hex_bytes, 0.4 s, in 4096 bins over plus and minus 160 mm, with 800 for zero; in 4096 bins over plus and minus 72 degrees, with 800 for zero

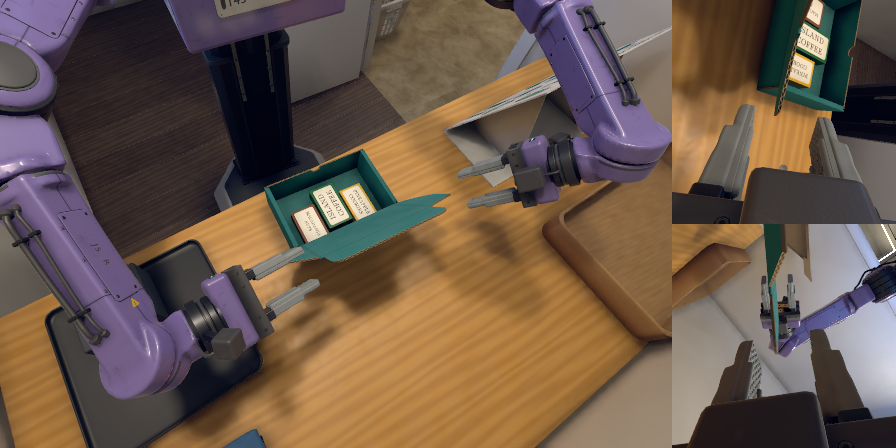R -16 481 152, 81 16 57, -47 -42 78, 39. L 268 513 316, -70 71 10, -43 -53 73, 44. Base. Camera 713, 6 90 42, 100 -7 0

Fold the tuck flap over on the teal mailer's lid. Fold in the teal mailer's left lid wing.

7F37ED7FB80A7F682A94C800800800800800800881800800800
